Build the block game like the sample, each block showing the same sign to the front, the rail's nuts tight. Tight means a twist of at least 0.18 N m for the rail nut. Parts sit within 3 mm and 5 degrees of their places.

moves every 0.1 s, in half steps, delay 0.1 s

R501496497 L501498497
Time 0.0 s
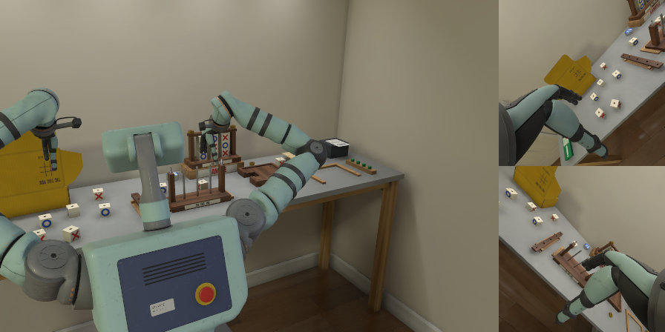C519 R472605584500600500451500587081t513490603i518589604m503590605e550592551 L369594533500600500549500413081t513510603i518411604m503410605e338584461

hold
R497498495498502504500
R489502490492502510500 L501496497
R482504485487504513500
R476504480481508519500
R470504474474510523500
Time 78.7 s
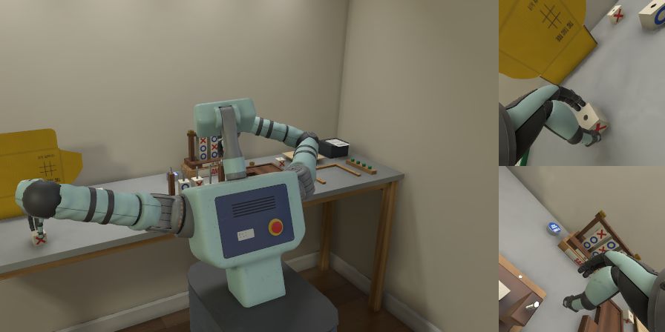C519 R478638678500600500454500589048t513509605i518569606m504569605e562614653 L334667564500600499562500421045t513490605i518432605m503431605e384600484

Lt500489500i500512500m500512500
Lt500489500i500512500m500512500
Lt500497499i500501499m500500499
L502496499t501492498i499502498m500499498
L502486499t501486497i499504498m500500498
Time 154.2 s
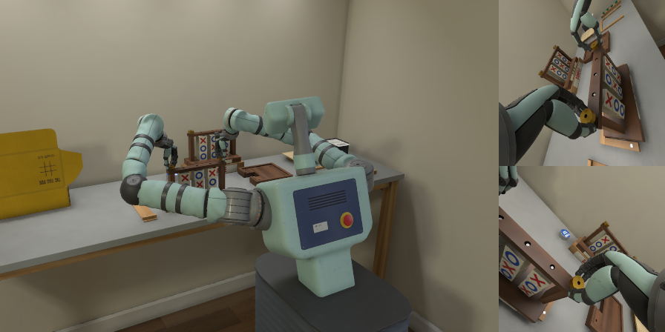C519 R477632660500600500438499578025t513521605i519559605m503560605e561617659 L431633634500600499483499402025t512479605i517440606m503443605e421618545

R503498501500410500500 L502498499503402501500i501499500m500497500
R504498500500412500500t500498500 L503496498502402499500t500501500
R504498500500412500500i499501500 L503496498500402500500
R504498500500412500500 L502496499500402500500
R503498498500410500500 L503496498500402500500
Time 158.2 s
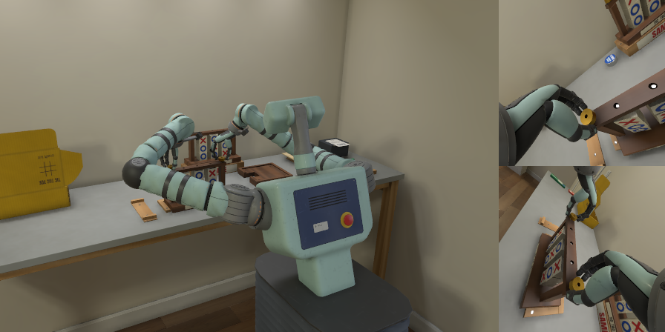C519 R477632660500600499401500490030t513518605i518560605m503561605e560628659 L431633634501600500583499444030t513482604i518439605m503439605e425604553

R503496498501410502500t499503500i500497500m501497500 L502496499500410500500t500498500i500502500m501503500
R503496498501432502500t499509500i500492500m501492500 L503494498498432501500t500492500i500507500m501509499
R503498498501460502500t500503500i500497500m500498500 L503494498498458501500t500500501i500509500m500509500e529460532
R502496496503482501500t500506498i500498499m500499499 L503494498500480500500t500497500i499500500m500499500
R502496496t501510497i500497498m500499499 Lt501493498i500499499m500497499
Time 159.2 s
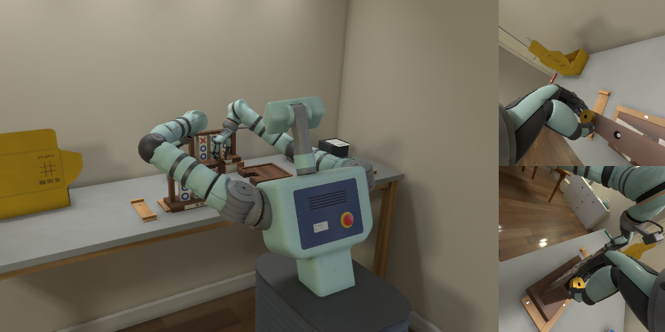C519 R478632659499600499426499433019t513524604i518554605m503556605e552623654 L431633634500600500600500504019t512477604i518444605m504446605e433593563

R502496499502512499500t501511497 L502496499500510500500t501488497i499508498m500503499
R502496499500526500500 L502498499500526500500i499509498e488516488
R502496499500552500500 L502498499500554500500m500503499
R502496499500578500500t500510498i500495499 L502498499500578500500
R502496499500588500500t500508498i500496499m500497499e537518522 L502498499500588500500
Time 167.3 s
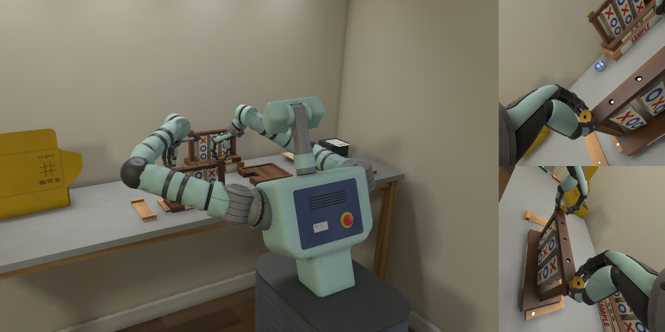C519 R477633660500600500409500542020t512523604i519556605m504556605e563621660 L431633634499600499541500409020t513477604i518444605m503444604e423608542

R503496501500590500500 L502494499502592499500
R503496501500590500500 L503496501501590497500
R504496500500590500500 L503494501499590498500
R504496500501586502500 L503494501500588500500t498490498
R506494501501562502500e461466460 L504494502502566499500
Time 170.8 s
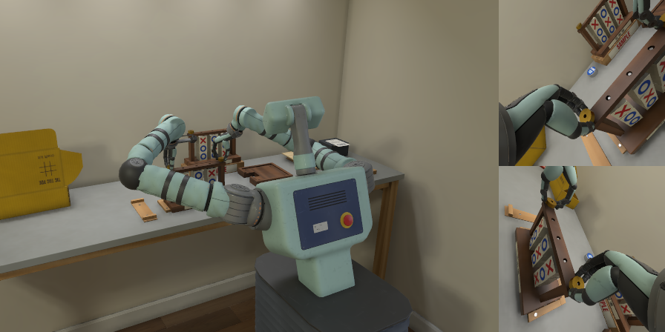C519 R477633660500600500418500557020t513523604i518555604m503556604e562618660 L431633634500600499525499403020t512476604i517443605m504444605e423607540

R503496501501592502500 L503496501500590500500t501490498i500508498
R504496502500590500500 L503496501501592502500t502489497i500508498m500502499
R504496502498586501500 L504496500501588502500i500508498m500503500
R504494502501564502500 L506496501500564500500i500509498
R506494501501536502500t501509498i499497499 L506494501500538500500t500492498i500507499m500502500
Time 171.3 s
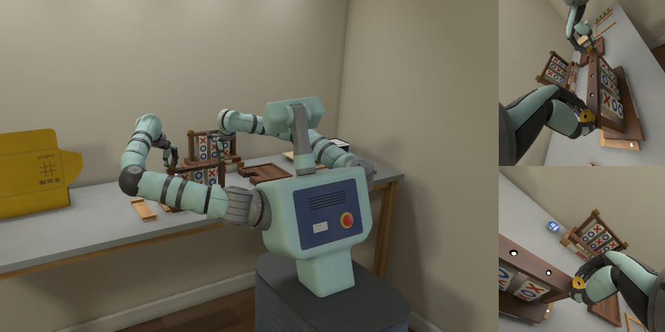C519 R476633660500600500487500599020t513523604i518554604m503556604e552602649 L431633634500600500445500417019t513476604i518444605m504445605e422613548

R506496501500516500500t500503499i500499500m500499500 Lt500497499i500502499m500500499
R504496500500496500500t500499500i500501500m500501500 L504496500499496503500t499500500i500499500m500499500
R503496498498458501500t500499500i500502500m500502500e519542531 L503496498498458501500t500501500i500498500m500498500
R505498497497422499500t500499500i500502500m500503500 L503496498498422501500t500501500i500497500m500497500
R506498499500408500500t500499500i500503500m500503500 L504496500501408502500t500502500i500497500m500496500
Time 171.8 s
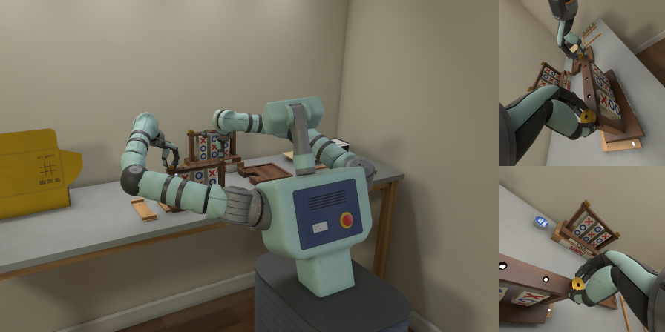C519 R476633660500600500476500597023t513520604i518556604m503557604e556607653 L431633634500600499455499411023t513479604i518442605m504444605e422611544

R503496498498406501500t500499500 L504496500501406502500t501502500i500497500
R503496498498406501500 L502496499500406500500
R503498498499406503500t500498500i500501500 L501498497502406499500
R503498498500406500500i500502501m500501501 L503498498502406499500t500501500
R504498500500406500500 L503496498500406500500m500499500
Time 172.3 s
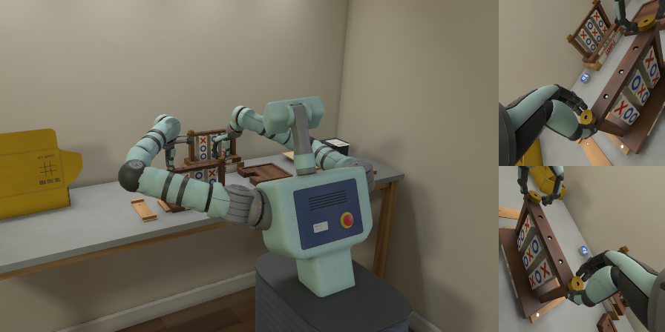C519 R477633660500600500409500542028t513519604i518559604m503559604e563624661 L431633634500600500542500409029t513481604i518439605m504441605e424605543

R504498500500404500500m500501501 L502496499498404501500
R504498500500406500500i499501500m500501500e468516482 L503496501498404501500m500499501
R503496498501406502500 L504496500500404500500t499501500
R503496498501410502500t500503500i500497500m500497500 L503496498500408500500t499497500i500503500m500502500
R503496498501434502500t500508500i500491500m500491500 L503494498498432501500t500491500i500509500m500508500
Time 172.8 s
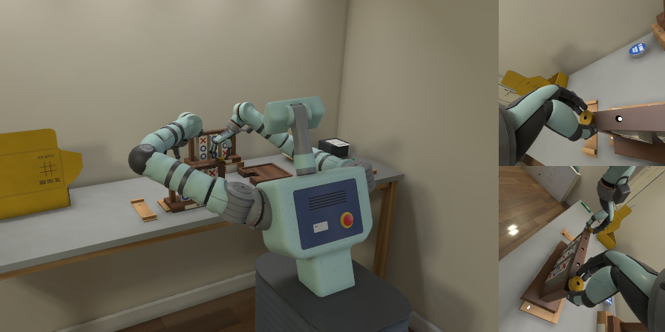C519 R477633660500600499411499454030t513518604i518561605m503561605e555625656 L431633634501600500598499478030t513482604i518439605m504439605e430595559

R503498498500460500500t500503500i500497500m500498500 L503494498499458503500t500495500i500505500m500504500
R503498498502480499500t500505499i500497499m500500499 L503496498499480503500t501496499i500502499m500500499
Rt501509497i500496498m500500499 Lt501492497i499503498m500499499
Rt501511497i500494498m500498499 Lt502489497i499505498m500501499
hold
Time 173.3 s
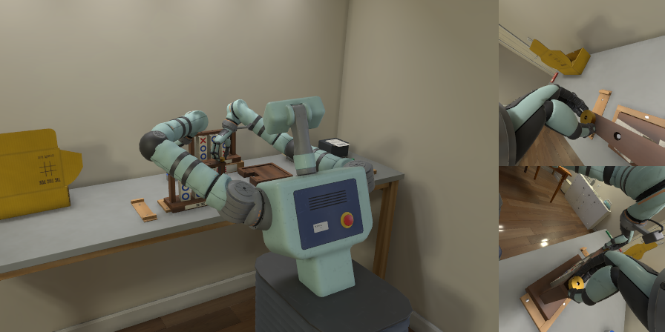C519 R477633660500600499427499431021t513523604i518556605m503557604e552622653 L431633634499600500600501506021t512478604i518444605m504443604e434591563

Rt500510498i499493499m500497500 Lt502489498i500506499m500503500
R502496496500502500500 L502496496500502500500
R502496496500512500500i499492498 L501496497499510498500t502488497i500507498m500503499
R503496498500526500500t500511497 L502496499499526498500m500502499
R502496499500552500500 L502496499502554499500t501489497
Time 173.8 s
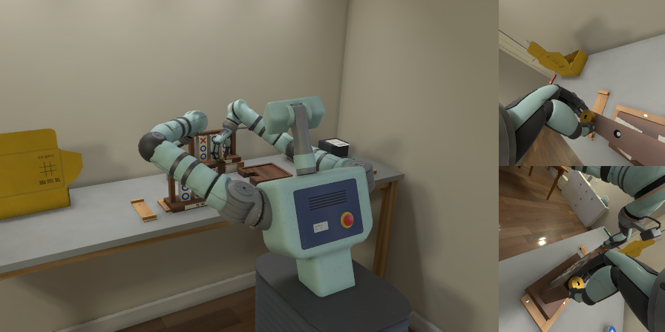C519 R477633660500600499421500439020t512523604i518555605m503556605e554624655 L431633634500600499600500496019t513477604i518444605m503446604e432593561

R502496499500578500500 L502496499502578499500
R502496499500590500500 L502496499500588500500
R502498499501590502500e528506515 L502496499500592500500
R502498499499590503500 L502496499502592499500
R503496501498590501500 L502496499502592499500
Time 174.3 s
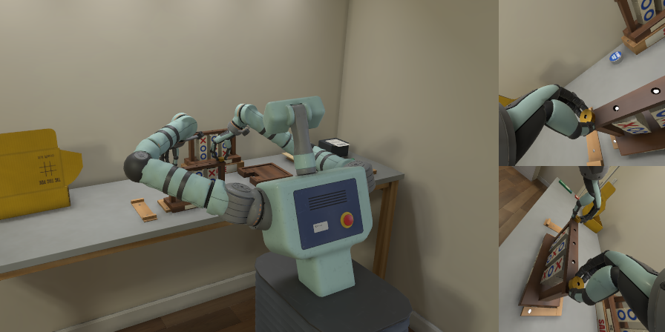C519 R477633660499600500401499517020t512523604i518555605m503556605e564626661 L431633634500600500565500424019t513476604i518444605m503446604e424605546

R503496501500590500500 L503496501500592500500
R503498501500590500500 L503496501500592500500
R503496501498590501500 L504496500502592499500
R504496502498592501500 L503496501502592499500
R504496502500592500500 L503496501500590500500e498522534
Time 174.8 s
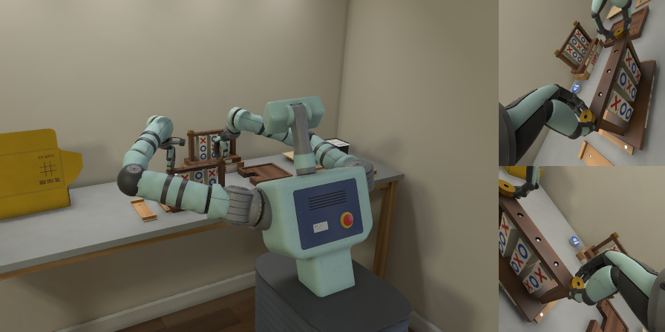C519 R477633660500600500449500586020t512523604i518555605m503556605e559610656 L431633634500600500482500402019t513476604i518444605m503446604e422611541

R504496502500586500500 L506496501500586500500
R504496502501564502500 L506494501500564500500
R504496500501536502500t501509498i500496499 L506494501500538500500t499492498i500506499
R506496499501514502500t501503500i500499500m500499500 L507496500499516503500t500497500i500502500m500501500
R506496499500496500500t500499500i500501500m500501500 L506496499499496503500t500501500i500499500m500499500
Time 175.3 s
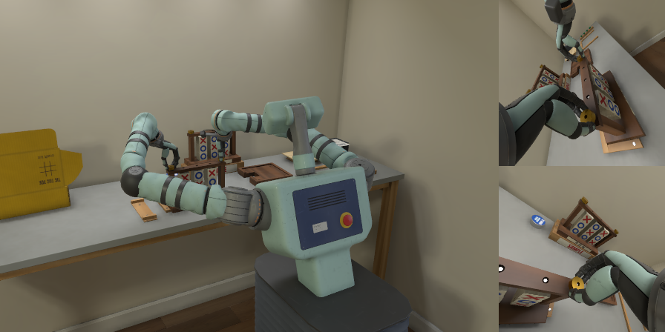C519 R477633661500600501497499600021t512522604i518555605m503555605e552600648 L431633634500600500437501422020t513477605i518444605m503446604e422614550

R505496497498460501500i500502500m500502500e518540529 L504496500498458501500i500498500m500498500
R502498496498422501500t500499500i500502500m500503500 L502496499500424500500t500501500i500497500m500497500
R505498497498408501500t500498500i500503500m500503500 L503496498500410500500t501501500i500497500m500497500
R505498497498406501500t500498500m500503500 L505496497500406500500t501502500m500497500
R503498498498404501500i500502500 L503496498500406500500t501502499
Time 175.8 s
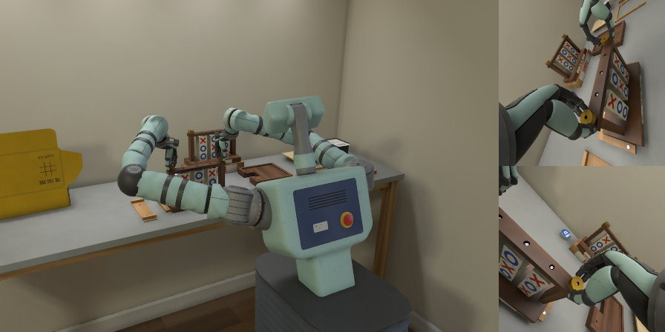C519 R477633660500600500437500577027t513519605i518559605m503559605e561615658 L431633634500600500499500400026t513480605i518440605m503442604e422609540

R502498499500404500500 L502498499500406500500t500502500m500498501
R502496499501408502500m500501500 L502496499500406500500m500498501
R504496500499408503500t500499500i500501500 L502496499500406500500i500499500
R504498500498406501500e480534491 L502496499501406502500
R504498500500406500500i500501500 L504496500498406501500m500499500
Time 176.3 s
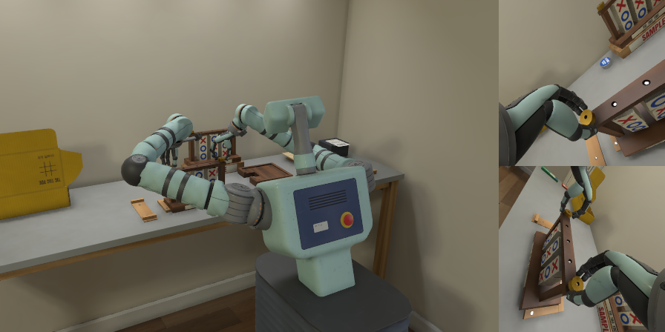C519 R477633660500600499400500498030t512518605i518560605m503561605e562627660 L431633634500600500578500437030t513482605i518439605m503440605e425603548

R503498498500406500500 L504496500498404501500e534450571
R503496498501410502500t500504500i500498500m500498500 L503494498498410501500t500496500i500502500m500503500
R505496497501434502500t500509500i500492500m500492500 L503494498498432501500t500491500i500508500m500509500
R504496495501460502500t500505500i500495500m500496500 L503496498499458503500t500496500m500506500
R503496498503482501500t501505499 L503496498501482502500t500495499i500501500m500500499
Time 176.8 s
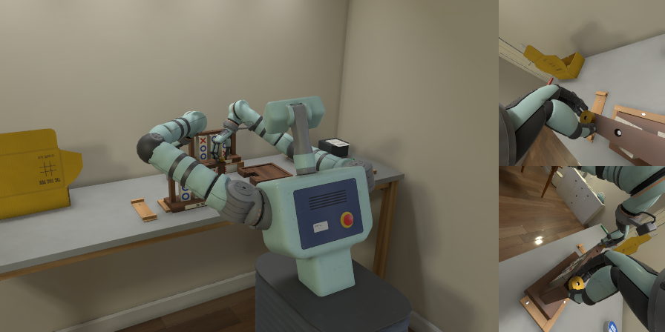C519 R477633660499600498425498434022t512522605i518556605m503556605e553623654 L431633634499600500600501503021t512479605i518444605m503445605e433591562

R502496499502498499500t501510497i500496499m501499499 L503496498500498500500t501491497i499502499m500498499
R503498498500512500500 L503496498500512500500t501488496i499504498m500500499
R503498498500528500500t500505498i499498499m500499499 L502496499500526500500
R502496499502554499500t500506499i499497499 L502496499499554498500t501489497i500508498m500504499
R502496499502578499500i499496499 L502496499499580498500
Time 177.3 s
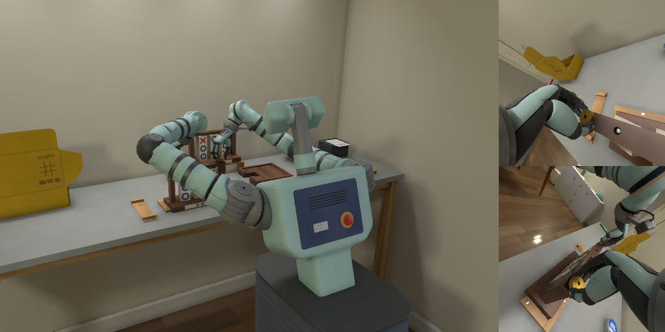C519 R477633660500600500413500451021t513523604i518557605m503557605e556625657 L431633634500600500598500481020t513476604i517442605m503444604e430595558

R503496498500590500500t501508498i500495498m500498499e538518524 L501496497500590500500i500509498
R503496498498590501500t501509497i500494498 L502496499502592499500
R502496499498590501500t502510497i500493498m500498500 L503496501502592499500
R502496499500590500500 L502496499502592499500
R502496499501590502500t503511498m500497500 L503496498500592500500
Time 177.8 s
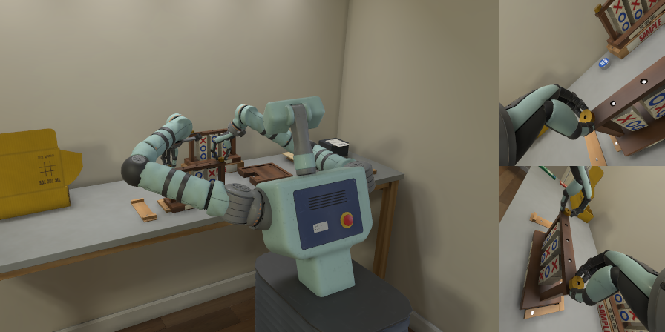C519 R477633660500600500406500535020t511524604i518556605m503556605e564623661 L431633634500600500549499413019t513476604i518443605m503445604e423606543

R502496499501590502500 L503496501500590500500
R503496501498590501500e466450476 L503496501500590500500
R503496501498592501500 L503494501502592499500
R503496501500592500500 L504494500502592499500
R503496501500586500500 L504496500501588502500
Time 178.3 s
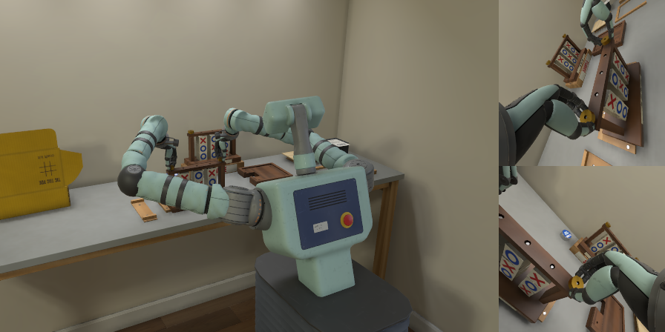C519 R477633660500600500467500594019t512524605i518556605m503555605e556607654 L431633634501600500464500407020t513476604i518444605m503445604e422612544

R503496501500564500500 L506496501501564502500
R504496500500538500500t502509498i499495499m500499500 L506494501501538502500t501492498i500506499m500501500
R504496500t501503499i500498500 Lt500497500i500502500
R504496500500496500500t500499500i500501500m500501500 L504496500498496501500t500501500i500499500m500499500
R503498498500458500500t500499500 L504496500498458501500i500498500m500498500
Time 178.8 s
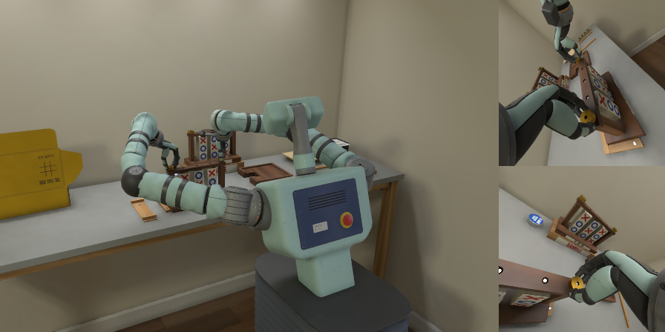C519 R477633660500600501497499600021t512522605i518556605m503555605e552600648 L431633634501600500437501422022t513478605i518443605m503445604e422614549

R503498498498422501500t500499500i500502500m500503500 L504496500498422501500t500501500i500497500m500497500
R505496497498408501500t500498500i500503500m500503500 L503496498498408501500t500501500i500497500m500497500
R504496500498406501500t500497500i500504500m500504500e537582541 L503496498501406502500t500502500m500497500
R504498500498406501500i500502500 L503496498501406502500t501501499
R503498498500406500500t500497500 L502496499500406500500t500502500
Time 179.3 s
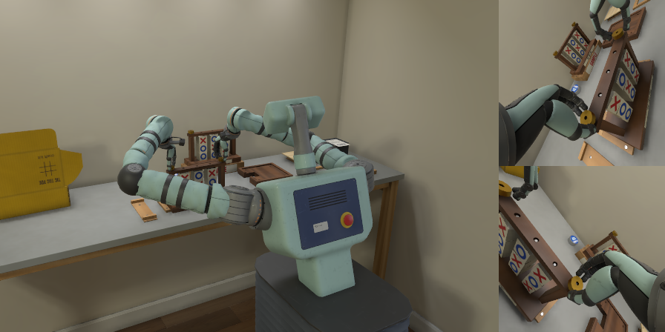C519 R477633660500600500424500565029t512519605i518560605m503560605e562618660 L431633634499600499516499401028t512481604i518440605m503441605e423608540

R502498499501406502500t501498500 L502496499502406499500m500499500
R502498499499406503500t501499500 L503496498502404499500t500501500i500499500
R503496498500406500500 L503496498500404500500m500499501
R504496500500406500500i499501500m501501500 L503496498498406501500
R504498500500406500500 L503496498498404501500
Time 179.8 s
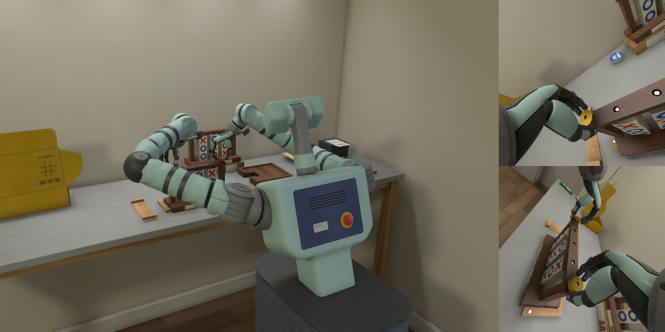C519 R477632660500600499402500480031t512517605i518560605m503561605e561627659 L431633634501600500588500452030t512482604i518439605m503439605e426601552

R503498498501410502500t500504500i500498500m500497500 L503496501498408501500t500498500i500503500m501503500
R505496497501432502500t500509500i500492500m500491500 L503496498498432501500t500492500i500508500m501508500
R505496497501460502500t500511500i500489500m500489500 L503496498499460503500t500495500i500505500m500504500
R503496498502482499500t500504499i500499500m500500499 L503494498500480500500t501495499m500502499
R503496498502494499500t501508498i500498499m500501499 L503496498500494500500t501492498i499504499m500501499
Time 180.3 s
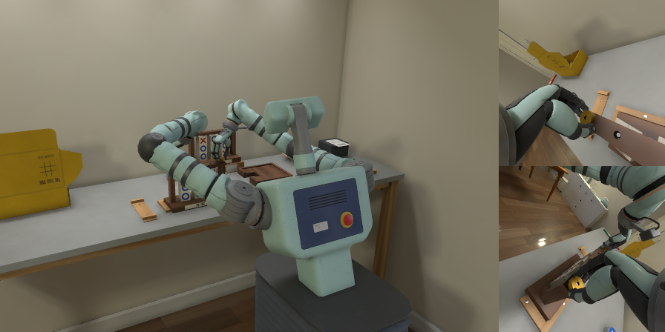C519 R477633660500600499426499432021t513522605i518556606m503555606e552621654 L431633634500600500600500505022t512479604i518443606m503444605e433592562

Rt501513496i500495498m500500499 L503496498t502489497i499506498m500503499
Rt501512496m500498499
R502496496500502500500t501513496i499492498m500495499 L503496498500502500500t501489498i500508498m500504499
R502496496500512500500 L503496498500510500500
R502496496500526500500 L503496498500526500500
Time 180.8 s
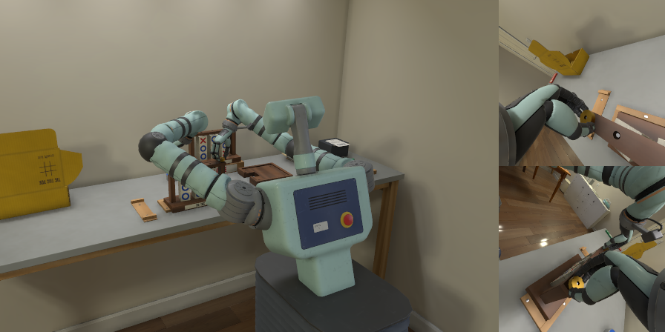C519 R477633660500600499424499435019t513523604i518556605m503555605e553622654 L431633634500600500600500501020t513477604i518444605m503445605e433592562

R503496498500554500500i500493498m500497499e527530521 L502496499500554500500t501489497
R503496498500578500500 L502498499499578498500
R502496499500588500500 L502496499500588500500
R502496499500590500500 L502496499502592499500e475538445
R502496499500590500500 L502498499502592499500
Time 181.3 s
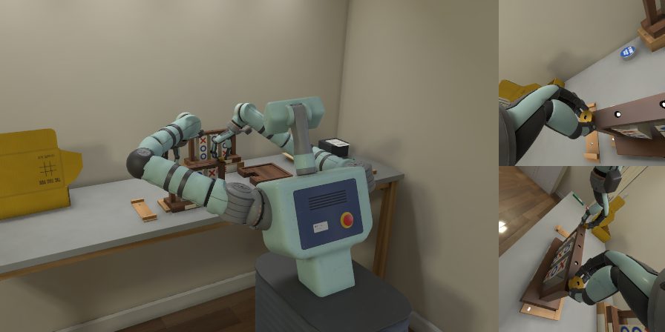C519 R477633660500600500400500500019t512524604i518556605m503555605e563626661 L431633634500600499577500436019t513477604i518445605m503445605e425603549

R502496499500590500500e506476501 L502496499502592499500
R502496499500590500500 L502496499500592500500
R502496499500590500500 L502496499500590500500
R503496501500590500500 L503496501502592499500
R503496501499590503500 L503496501501592497500t498489497
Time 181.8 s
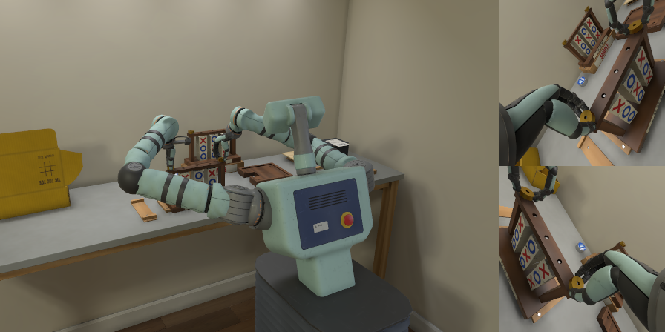C519 R477633660500600500435500576019t512524604i518556605m503555605e561614658 L431633634499600500499500400019t514477604i518445605m503445605e422610540

R503496501501592502500 L503496501499592498500
R504496502500588500500 L503496501500586500500
R503496501500564500500 L503496501502564499500
R503496501501536502500t501510498i499495499m501498500 L506496501499538498500t499492498i499505499
R504496500501514502500t500503500i500498500m500499500 Lt500498499i500502499m500501499
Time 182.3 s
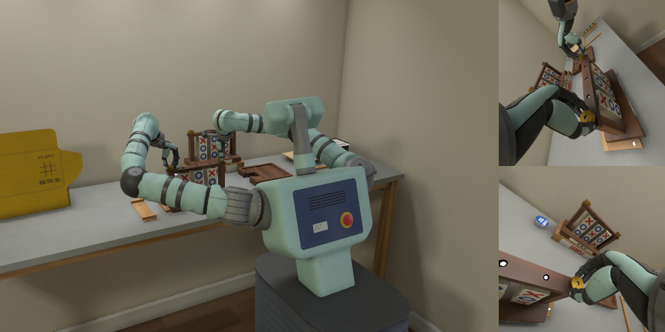C519 R477633660500600501496499600019t512523604i518556605m503555605e552600648 L431633634500600501438500422019t513477604i518444605m503445605e422615549

R506496499500496500500t500499500i500501500m500501500 L506496499500496500500t500501500i500499500m500499500
R504498500498458501500i500502500m500502500 L505496497500460500500t500501500
R503498498498422501500t500500499i500503500m500503500e537568552 L503496498498424501500t500501500i500498500m500498500
R505498497498408501500t500499500i500503500m500503500 L504496500500408500500t500502500i500497500m500497500
R504498500498406501500t500497500i500503500m500503500 L504496500500406500500t500503500i500496500m500496500
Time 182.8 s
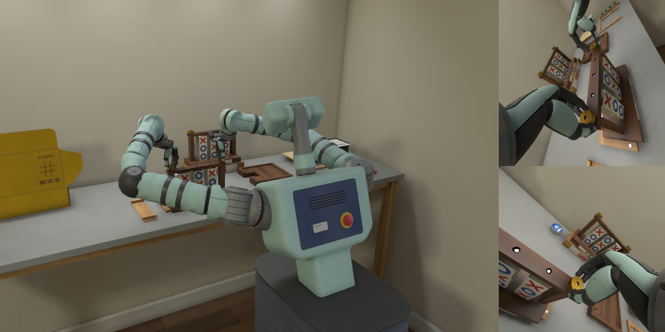C519 R477633660500600500451500587025t512521604i518559605m503557605e559611656 L431633634500600500481500402025t513480604i518442605m503442605e422612542

R503496498501406502500 L503496498500406500500t500503500i500497500
R503496498501406502500i500501500m500502500 L501496497500404500500t500502500m500498500
R504496500498406501500m500502500 L502496499502406499500
R504498500498406501500 L503496498500406500500
R503498501501406502500 L503496498500404500500
